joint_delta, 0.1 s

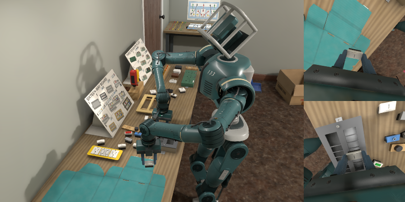R joints 89 13 -113 106 -97 69 22, 357 -6 95, 0 -1 -100, 95 -31 0, 44. L joints 97 59 -113 102 -90 72 -48, 447 309 140, 0 0 -100, -100 0 0, 44. Torso joints 473. Base. Camera 467 1213 1047, -4 -85 -53, -100 5 -2

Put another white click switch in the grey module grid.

R491504495495491490492486 L500500500500500500500486
